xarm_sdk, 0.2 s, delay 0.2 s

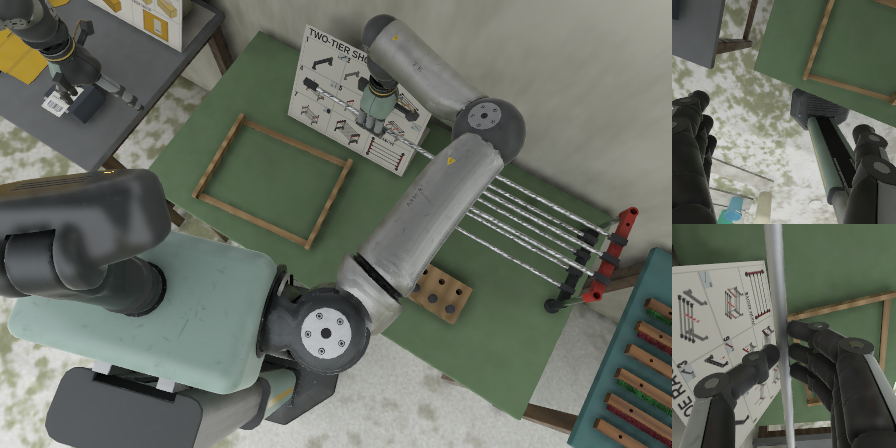R 588 -214 308, -1 0 -100, -94 34 0, 6, tips 0 -13 144, 23 11 146, 0 11 146, -23 11 146. L 430 362 443, -1 0 -100, 0 -100 0, 126, tips 0 76 145, 23 -74 147, 0 -74 147, -23 -74 147. Base. Camera 39 -260 1260, 28 8 -96, 24 -97 -1
right.set_servo_cartesian([588.5, -214.4, 308.2, 179.8, -0.4, -110.2])
right.set_gripper_position(40)
right.move_thumb(0.0, -12.6, 143.9)
right.move_index(23.0, 11.2, 146.0)
right.move_middle(0.0, 11.0, 146.3)
right.move_ring(-23.0, 10.9, 146.1)
left.set_servo_cartesian([429.8, 362.3, 442.9, -179.8, 0.4, 0.0])
left.set_gripper_position(850)
left.move_thumb(0.0, 75.7, 144.9)
left.move_index(23.0, -74.1, 146.5)
left.move_middle(0.0, -74.1, 146.5)
left.move_ring(-23.0, -74.1, 146.5)
base.move(0.0, 0.0, 0.0)

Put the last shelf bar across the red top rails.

right.set_servo_cartesian([630.2, -295.7, 310.5, 180.0, -0.8, -112.3])
right.set_gripper_position(0)
right.move_thumb(0.0, 3.4, 136.9)
right.move_index(23.0, 2.2, 142.0)
right.move_middle(0.0, -0.4, 141.4)
right.move_ring(-23.0, 0.9, 142.0)
left.set_servo_cartesian([429.6, 362.0, 443.4, -179.7, 0.3, 0.0])
